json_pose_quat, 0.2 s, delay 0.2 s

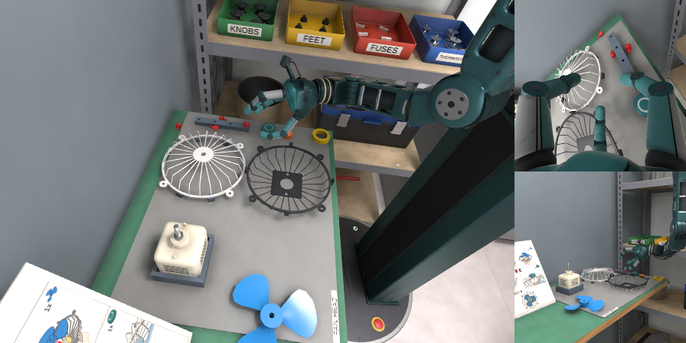R 409 -146 92, 82 4 -57, -53 -32 -78, 68, tips 0 -43 152, 36 21 152, -37 22 153. Base. Camera 448 426 578, -6 -63 -77, -100 0 8
{"arm": {"position": [0.409, -0.146, 0.092], "rotation": [0.285, -0.725, 0.511, -0.363], "gripper": 0.068, "thumb": [0.000, -0.043, 0.152], "index": [0.036, 0.021, 0.152], "middle": [-0.037, 0.022, 0.153]}, "base": [0.000, 0.000, 0.000]}

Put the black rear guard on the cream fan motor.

{"arm": {"position": [0.364, -0.064, 0.091], "rotation": [0.211, -0.874, 0.386, -0.205], "gripper": 0.123, "thumb": [0.000, -0.070, 0.152], "index": [0.062, 0.036, 0.152], "middle": [-0.063, 0.036, 0.152]}}
